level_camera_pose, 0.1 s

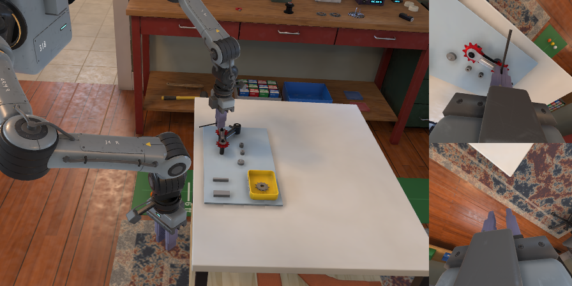R -62 874 770, 0 100 0, 72 0 -69, 25. L 83 890 1343, 0 100 0, -44 0 90, 3. Base. Camera 984, 4 59 81, 100 -7 0
R485718443500600500572500431025 L521723586500600500456500590003 B500500500

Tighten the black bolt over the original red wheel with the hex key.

R484718442 L520723587500600500496500600000
